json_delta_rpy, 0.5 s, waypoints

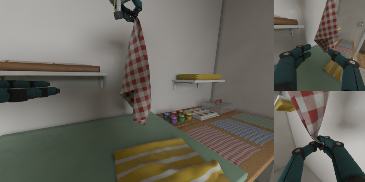R 578 -181 1351, 76 -65 -3, 65 76 0, 0, tips 0 -3 144, 12 2 148, -12 0 146. L 468 78 1075, 57 -82 -5, -82 -57 -1, 43, tips 0 31 145, 12 -30 146, -12 -30 147. Base. Head -23 9. Camera 194 -36 1104, 91 -38 -15, -39 -92 0

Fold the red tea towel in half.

{"right": {"position": {"x": 0.0, "y": 0.0, "z": 0.1}, "thumb": {"thumb_x": 0.0, "thumb_y": 20.9, "thumb_z": -12.5}, "index": {"index_x": 0.0, "index_y": -19.3, "index_z": -10.8}, "middle": {"middle_x": 0.0, "middle_y": -16.6, "middle_z": -9.2}}, "left": {"thumb": {"thumb_x": 0.0, "thumb_y": 0.1, "thumb_z": 0.0}, "index": {"index_x": 0.0, "index_y": 0.1, "index_z": -0.1}, "middle": {"middle_x": 0.0, "middle_y": -0.1, "middle_z": -0.1}}, "base": {"forward": -0.1, "left": 0.0, "turn_left": 0.0}, "head": {"pan": 0.1, "tilt": 0.0}}
